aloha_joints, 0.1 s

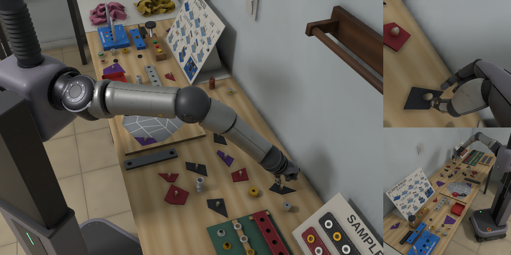R joints 125 70 -17 63 38 -14 -78, 374 -638 42, 0 0 -100, 86 -50 0, 10, tips 12 24 105, 13 55 105, 6 37 62, -8 34 55. Torso joints 826. Base. Camera -436 -805 1002, 62 39 -68, 53 -85 -1
[2.184, 1.214, -0.301, 1.099, 0.660, -0.243, -1.367, 0.12, 0.012, 0.024, 0.105, 0.013, 0.055, 0.105, 0.006, 0.037, 0.062, -0.008, 0.034, 0.055, 0.826, 0.000, 0.000, 0.000]

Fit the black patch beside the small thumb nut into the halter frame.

[2.056, 1.239, -0.171, 1.059, 0.657, -0.237, -1.382, 0.12, 0.013, 0.023, 0.105, 0.013, 0.055, 0.105, 0.006, 0.037, 0.062, -0.009, 0.034, 0.055, 0.826, 0.000, 0.000, 0.000]
